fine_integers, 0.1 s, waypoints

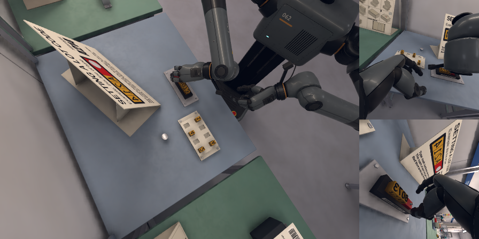R 519 -292 66, -21 -59 -78, 80 -56 20, 27, tips 17 17 124, 26 77 125, 6 44 75, -13 40 66. L 467 -44 121, -11 -72 -68, -99 1 15, 17, tips 16 -23 123, 26 -70 125, 6 -44 75, -13 -40 66. Base. Camera 879 -118 715, -29 -8 -95, -58 80 11
51891,-29208,6630,23339,11185,-6546,2692,1704,1669,12396,2623,7653,12498,560,4369,7476,-1311,4024,6646,46739,-4436,12129,17416,-16528,6008,1676,1629,-2340,12334,2559,-6975,12497,560,-4357,7451,-1310,-4010,6645,0,0,0

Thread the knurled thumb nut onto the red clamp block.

55090,-27818,8437,24050,11542,-5856,2794,1717,1572,12397,2643,7711,12494,560,4377,7428,-1319,4065,6661,46713,-4438,12145,17374,-16641,5955,1762,1636,-2331,12336,2549,-6971,12498,560,-4360,7325,-1318,-4022,6614,-42,0,2
